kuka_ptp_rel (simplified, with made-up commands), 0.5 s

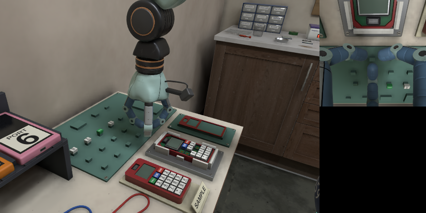R joints 0 33 110 0 31 -57, 451 -3 32, -1 0 -100, 55 84 0, 19, tips 0 -18 133, 15 9 133, -15 9 132. Torso joints 280. Base. Camera 252 431 345, 33 -82 -46, -92 -40 6

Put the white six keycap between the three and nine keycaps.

PTP_REL {A1 0.55, A2 10.23, A3 -21.73, A4 0.08, A5 11.49, A6 -0.58}
GRIP(19.3)
